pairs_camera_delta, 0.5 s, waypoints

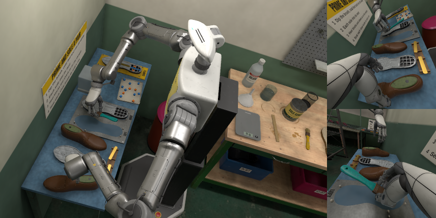R -372 20 1633, 10 76 64, -48 60 -64, 22, tips 15 31 134, 26 70 135, 6 70 135, -11 46 60. L -405 292 1338, -18 68 71, 36 72 -60, 84, tips 10 -1 134, 25 -101 136, 6 -101 136, -11 -102 131. Base. Camera 1439, 24 -60 -76

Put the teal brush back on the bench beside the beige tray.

R: position x=+18 y=-58 z=+73 rotation rx=+10.2 ry=-24.9 rz=-22.2 grip=-15 thumb thumb_x=-5 thumb_y=+41 thumb_z=-19 index index_x=-3 index_y=-20 index_z=-8 middle middle_x=+0 middle_y=-20 middle_z=-9 ring ring_x=+0 ring_y=-1 ring_z=+1 | L: position x=-20 y=-39 z=+117 rotation rx=-1.7 ry=+15.3 rz=+21.0 grip=-1 thumb thumb_x=+0 thumb_y=+0 thumb_z=+0 index index_x=+0 index_y=+0 index_z=+0 middle middle_x=+0 middle_y=+0 middle_z=+0 ring ring_x=+0 ring_y=+1 ring_z=+0 | base forward=+0 left=+0 turn_left=+0.0
